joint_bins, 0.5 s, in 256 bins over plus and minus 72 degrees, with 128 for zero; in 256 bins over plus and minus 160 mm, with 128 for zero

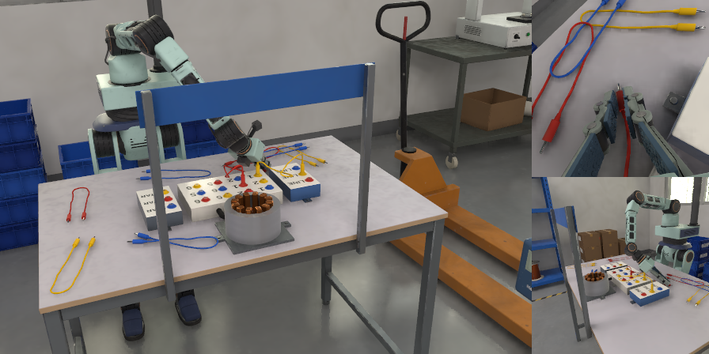R joints -5 76 27 81 23 51 45, 388 367 827, -51 55 -66, 73 69 2, 11. Torso joints 451. Base. Camera 1983 -203 1546, -86 31 -41, 35 94 -3

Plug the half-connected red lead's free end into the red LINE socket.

130 114 130 138 130 130 132 0 128 128 128 128
